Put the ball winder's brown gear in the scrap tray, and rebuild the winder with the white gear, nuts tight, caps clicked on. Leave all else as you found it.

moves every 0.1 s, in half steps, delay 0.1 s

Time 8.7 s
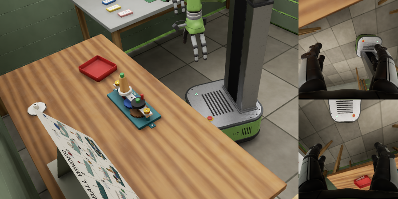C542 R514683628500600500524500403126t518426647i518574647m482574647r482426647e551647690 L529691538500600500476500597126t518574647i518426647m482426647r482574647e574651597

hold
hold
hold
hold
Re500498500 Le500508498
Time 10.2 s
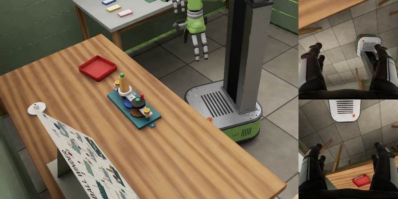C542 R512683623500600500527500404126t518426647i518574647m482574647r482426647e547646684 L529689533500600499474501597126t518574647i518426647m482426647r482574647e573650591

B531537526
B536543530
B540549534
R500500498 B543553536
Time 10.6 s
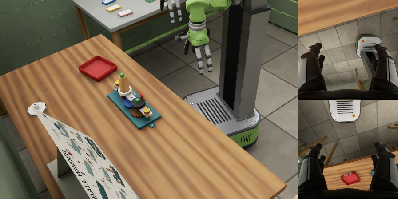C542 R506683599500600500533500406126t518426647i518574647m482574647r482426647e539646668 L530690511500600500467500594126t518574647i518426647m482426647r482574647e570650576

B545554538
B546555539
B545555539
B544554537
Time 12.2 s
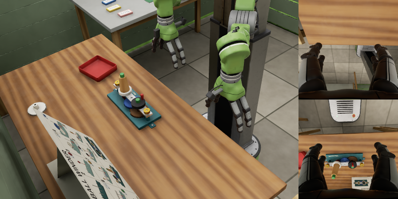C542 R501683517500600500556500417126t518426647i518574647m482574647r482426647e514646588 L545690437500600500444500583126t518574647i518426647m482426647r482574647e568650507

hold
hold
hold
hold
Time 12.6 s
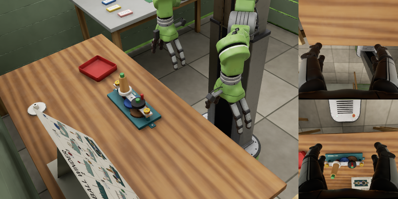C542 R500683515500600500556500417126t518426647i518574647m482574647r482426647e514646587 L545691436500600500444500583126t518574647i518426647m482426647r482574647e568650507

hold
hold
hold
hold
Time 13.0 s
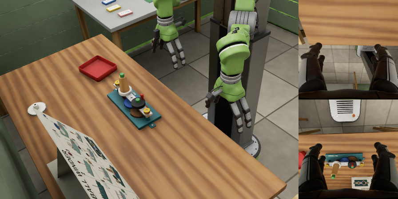C542 R500683516500600500556500417126t518426647i518574647m482574647r482426647e514646587 L545690437500600500444500583126t518574647i518426647m482426647r482574647e568650507

hold
hold
hold
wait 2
R487502509t500503500i500498500m500498500r500502500 L485498510t500497500i500503500m500503500r500497500
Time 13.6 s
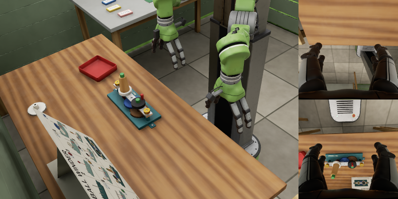C542 R500683516500600500556500417126t518426647i518574647m482574647r482426647e514646587 L545690437500600500444500583126t518574647i518426647m482426647r482574647e568650507

R468504521t500508500i500492500m500492500r500508500e497510510 L466498518t500492500i500509500m500509500r500491500
R438508539t500512500i500488500m500488500r500512500 L435496533t500488500i500512500m500512500r500488500e495504507
R413512553t500510500i500489500m500489500r500511500 L410494545t500489500i500511500m500511500r500489500e490500505
R398516561t500508500i500489500m500489500r500511500 L395492555500504500500t500492500i500511500m500511500r500489500e486496503
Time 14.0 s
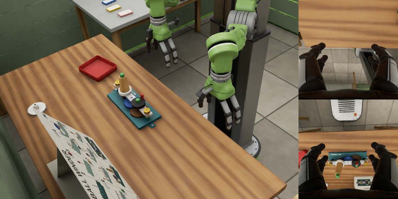C542 R489685522500600500556500417108t518438647i518562647m482562647r482438647e513648591 L533690442501600500444501583108t518562647i518438647m482438647r482562647e567650508

R394516563t500506500i500489500m500489500r500511500 L390494560500512502500t500494500i500511500m500511500r500489500
R392516563t500505500i500489500m500489500r500511500 L392496567500536502500t500495500i500511500m500511500r500489500
R390516564500500502500t500505500i500489500m500489500r500511500 L399498575500562502500t500495500i500511500m500511500r500489500
R390518562t500507500i500489500m500489500r500511500 L406498582502588502500t500493500i500511496m500511496r500489496
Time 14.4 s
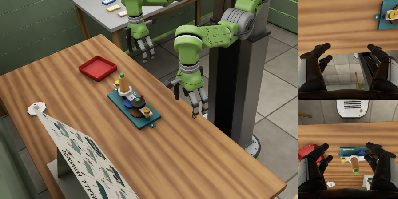C542 R467688535501600500556499417089t518445647i518550647m482550647r482451647e512648593 L511689455501600499465501594088t518555647i518451647m482451647r482549647e563649508

R387518558t500508500i500489500m500489500r500511500 L410498586502604502500t500492500i500511492m500511492r500489492
R385518552t500509500i500489500m500489500r500511500 L412498585502612502500t500491500i500512486m500512486r500488486
R384518546t500509500i500488500m500488500r500512500 L410500584502614502500t500491496i500512487m500512487r500488487
R387516540t500509500i500488500m500488500r500512500 L408500580502614500500t500491492i500511491m500511491r500489491
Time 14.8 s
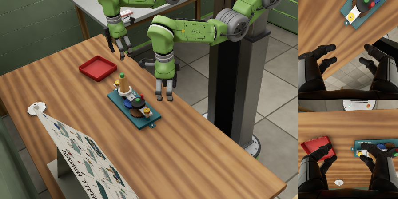C542 R444692545501600500556499417065t518455647i518536647m482536647r482464647e503649589 L493689472501600499539500592061t518544646i518467634m482467634r482533634e557650508

R397516537500498504500t500508500i500495500m500495500r500505500 L405498578502614502500t500491489i500510496m500510496r500490496e448490499
R424510526t500511500i500495500m500495500r500505500 L403498578502614502500t500489487i500510499m500510499r500490499e440480502
R453506517t500505499i500498499m500498499r500502499 L400498579502614502500t500490491i500510500m500510500r500490500e432480505
R481502508t500504499i500491498m500491498r500509498 L398498581500614502500t500492495i500505500m500505500r500495500
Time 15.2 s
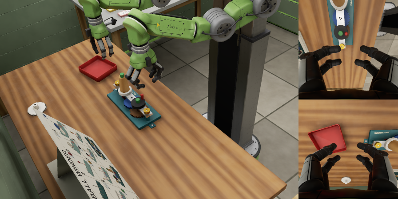C542 R427695551501600500557499418047t518467647i518529647m482529647r482471647e493649586 L473689488501600500593499536036t518531632i518479630m482479630r482521630e544647509

Rt500503500i500499500m500499500r500501500 L398498579500614502500t500494499i500504500m500504500r500496500
Rt500505500 L405496572502614502500t500494500
R502498500500500500500 L418496561502614502500t500493500i500502500m500502500r500498500
L444498542502608504500t500493500
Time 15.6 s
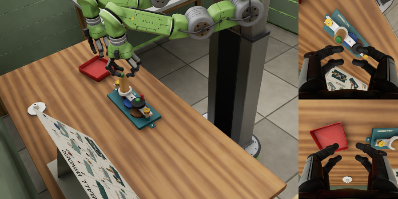C542 R426695551500600500557500418041t518471646i518527647m482527647r482473647e493649586 L453689503502600499591498458025t518523631i518482630m482482630r482518630e527646511

L470500525502596504500t500494500
L489508511502568502500t500499499i500504499m500504499r500497499
L498514504500540502500t500499500i500501500m500501500r500500501
L502512500500518502500t500498499i500503499m500503499r500497499
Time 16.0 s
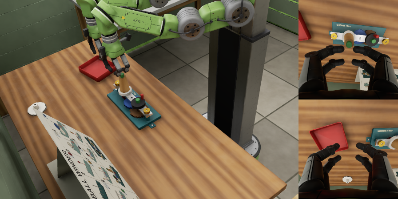C542 R426695551500600500557500418040t518471646i518528647m482528647r482472647e493649586 L449691507501600500559499419018t518518630i518485630m482485630r482516630e523648512

Lt500499500i500498500m500498500r500501500
Lt500499500i500498501m500498501r500501500
L502498500i500498501m500498501
hold
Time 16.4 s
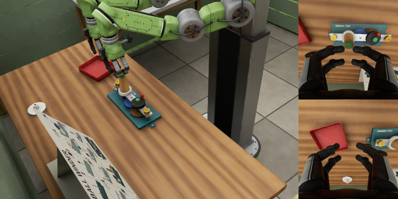C542 R426695551500600500557500418040t518471646i518528647m482528647r482472647e493649586 L449692506500600500557500418018t518517630i518483631m482483631r482517630e523649512

hold
R506498499 L504498500
R506496499 L506496499
hold
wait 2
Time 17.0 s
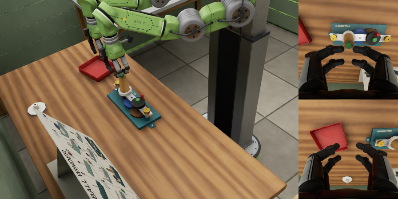C542 R427695551500600500557500418040t518471646i518528647m482528647r482472647e493649586 L449691506500600500557500418018t518517630i518483631m482483631r482517630e524649512

L500504498
L500510496
L500522496
L502532498
L504534500
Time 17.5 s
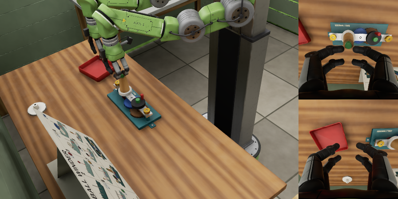C542 R426695551500600500557500418040t518471646i518528647m482528647r482472647e493649586 L449695506501600500557500418018t518517630i518483631m482483631r482517630e523651512

L504526502
L502516500
L502506500t500497500i500503500m500503500r500497500
Lt500495500i500505500m500505500r500495500
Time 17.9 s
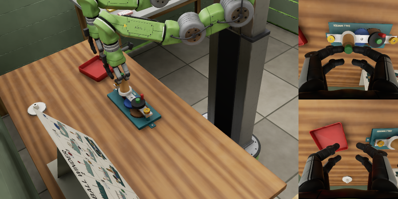C542 R427695551500600500557500418040t518471646i518528647m482528647r482472647e493649586 L448699506500600500557500418017t518517630i518483630m482483631r482517630e524652512

R502500500 Lt500500501m500505500
Lt500501500i500499500m500505500r500495500
Lm500505500r500495500
Lm500505500r500495500
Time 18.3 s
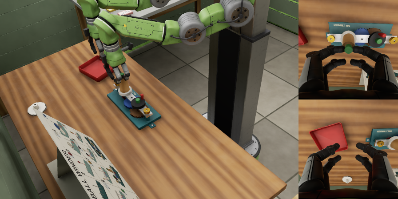C542 R427695551500600500557500418040t518471646i518528647m482528647r482472647e493649586 L448699506500600500557500418015t518516630i518485630m482489631r482511630e524652512

Lm500505500r500495500
Lm500505500r500495500
Lt500492496i500512494m500512492r500489492
Lt500484491i500524485m500522481r500478482
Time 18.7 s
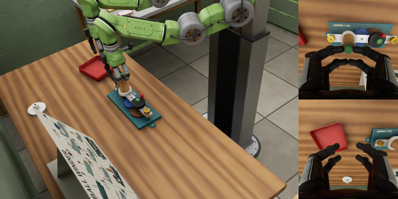C542 R427695551500600500557500418040t518471646i518528647m482528647r482472647e493649586 L448699506500600500557500418016t518516630i518484630m482493631r482507631e524652512

Lt500478485i500531476m500528471r500472472
Li500530477m500527474r500473475
Lt500478486i500531476m500529474r500472475
L504496502t500479486
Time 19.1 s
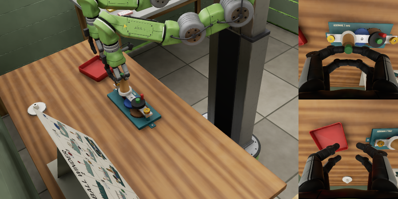C542 R427695551500600500557500418040t518471646i518528647m482528647r482472647e493649586 L448700506500600500557500418012t518513629i518485629m482495629r482505628e524652512

L504492502i500532476
L504486502
L504482502
L504486504
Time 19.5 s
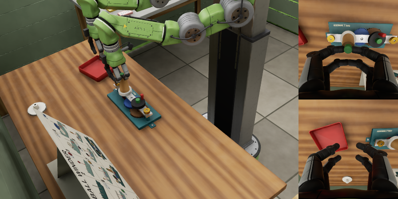C542 R426695551500600500557500418040t518471646i518528647m482528647r482472647e493649586 L448698505500600500557500418009t518512629i518487629m482495629r482505629e524652512

Lt500485491i500521486m500528478r500472479
L502496500t500488494i500518488m500526479r500473480
Lt500486492i500521485m500529476r500471476
Lt500484488i500525480m500531471r500469471e498512498
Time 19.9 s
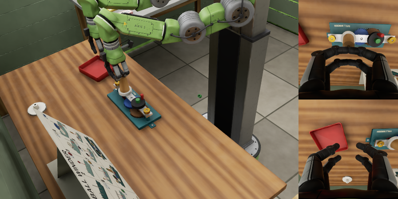C542 R427695551500600500557500418040t518471646i518528647m482528647r482472647e493649586 L449697506500600500557500418000t518505626i518495626m482495630r482505630e524651512

Lt500483488
hold
Lt501484487i500524479m500530471r500470472
Lt501488490i500520484m500526477r500474478
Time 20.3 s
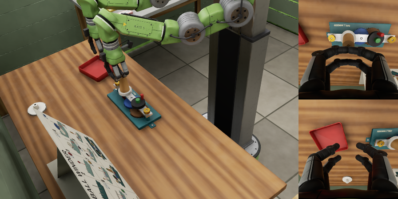C542 R426695551500600500557500418040t518471646i518528647m482528647r482472647e493649586 L448697506500600500557500418000t518504628i518495627m482495630r482505630e523652512

Lt500492493i500515488m500521483r500479483
Rt500499500i500501500m500501500r500499500 Lt499496496i500509493m500515488r500485488
R499498512500494500500t500494500i500507500m500507500r500493500 L502492500t499500499i500503497m500509493r500491493
R497498528500486500500t500488500i500512500m500512500r500488500 L502482500t500503500i500498500m500504496r500496496
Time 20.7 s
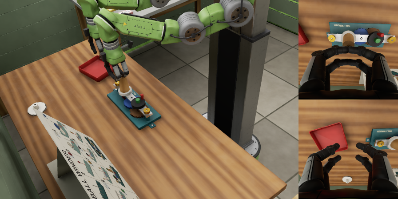C542 R427695551500600500557500418041t518471646i518528647m482528647r482472647e493649586 L449697506500600500557500418000t518505627i518495627m482495630r482505630e523652512

R490500559500472500500t500484500i500517500m500517500r500483500 L504470500t500505501i500495501m500500498r500500498
R483500590500458500500t500482500i500518500m500518500r500481500 L504462500t500512503i500488503m500490500r500511501
R477500613500448500500t500487500i500515499m500515499r500485499e503498530 L504466500t500516503i500482503m500480501r500520501
R476498621500444502500t500492500e499502528 L502480502t500514503i500484503m500481502r500519502
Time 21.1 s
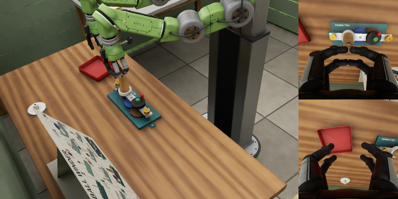C542 R424695562500600499571499430073t518455647i518544647m482544647r482456647e495648590 L449692506500600500557500418006t518512629i518490628m482492629r482508629e523649512

R474500623502442502500e493502527 Lt500508500i500490501
R474500623502440502500i500502500m500502500e487498526 L502498500t500502499i500496500m500495500r500504500
R478500623502440502500e485498526 Lt500500499i500499500m500499500
R486498622502440502500 Lt500499500i500501500m500501500r500499500
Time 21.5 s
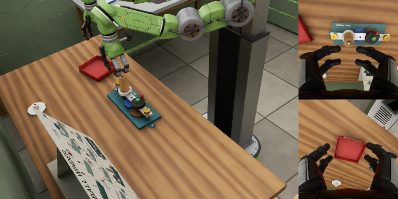C542 R418695590500600499595499469090t518447647i518553646m482553646r482447646e493648597 L448689506500600500557500418034t518525630i518475630m482474631r482525630e523648512

R504498622502440502500e497496528
R524498620502440502500e509502527 Lm500502500r500499500
R538498619502440500500e517506524 Lt500499500r500499500
R544498618502438500500e515504525
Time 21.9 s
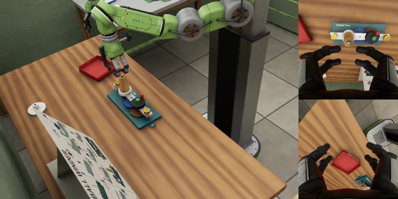C542 R418695612500600499600500506090t518447647i518553646m482553646r482447646e494647602 L448689506500600500557500418032t518524630i518476630m482475631r482525630e523648512

R546498618502438500500e513504525 Li500501500r500499500
R546498618502438502500e509500525 Lm500501500r500499500
R543498610502442500500e503498526
R538498599502448500500e499500526
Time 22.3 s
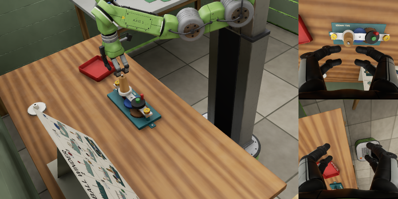C542 R428695639500600499585501552090t518447647i518553646m482553646r482447646e497648608 L449689506500600500557500418031t518524630i518477630m482477631r482524630e523648512

R529498569502464500500e496500521
R518498540502480500500e497498512
R510498515502490500500e498498504
hold
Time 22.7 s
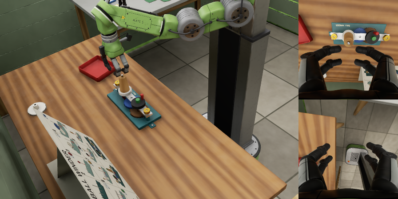C542 R433695652500600499572501570090t518447647i518553646m482553646r482447646e496647611 L448689506500600500557500418031t518523630i518477630m482477631r482523630e523648512

hold
hold
hold
B496500500
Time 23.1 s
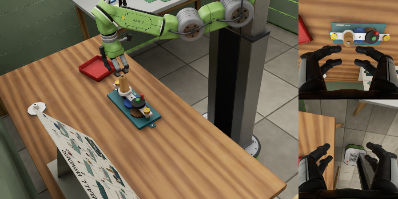C542 R433695652500600500571500571090t518447647i518553646m482553646r482447646e496647611 L448689506500600500557500418031t518523630i518477630m482477631r482523630e523648512

B487500500
B475500500
B463501500
B453501500
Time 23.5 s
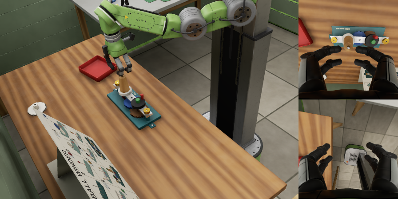C542 R439696656501600500571500571090t518447647i518553646m482553646r482447646e504647616 L455690510501600500557500418031t518523630i518477630m482477631r482523630e530648517

B444501500
B437501501
B432502501
B430501500
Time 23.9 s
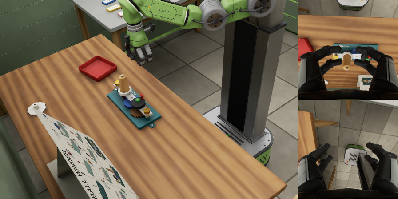C542 R461695670500600500571500571090t518447647i518553646m482553646r482447646e525647629 L477689524500600500557500418031t518523630i518477630m482477631r482523630e551648530

B431501500
B434501500
B438502500
B444501500
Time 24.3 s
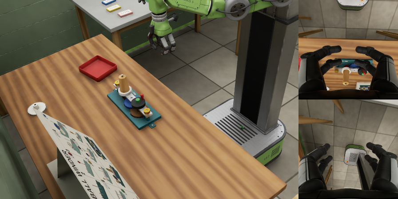C542 R484695685500600499571500571090t518447647i518553646m482553646r482447646e547647644 L500689539500600500557500418031t518523630i518477630m482477631r482523630e574648545

B453501500
B463500500
B475501500
B488500501
